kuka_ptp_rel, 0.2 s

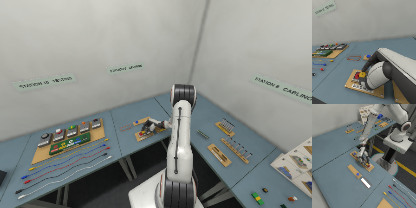R joints 37 45 118 -70 -68 97, 558 -60 40, 6 74 -67, 100 -3 6, 10, tips 21 43 177, 22 88 179, 9 62 98, -14 58 87, -31 57 78. Torso joints 540. Camera 16 114 837, 67 -37 -64, -48 -88 0

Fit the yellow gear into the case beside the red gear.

PTP_REL {A1 0.05, A2 0.13, A3 -0.13, A4 -0.04, A5 -0.02, A6 0.00}
GRIP(8.9)
SET_thumb({thumb_x -0.6, thumb_y -4.2, thumb_z 1.0})
SET_index({index_x -0.3, index_y 4.3, index_z 1.0})
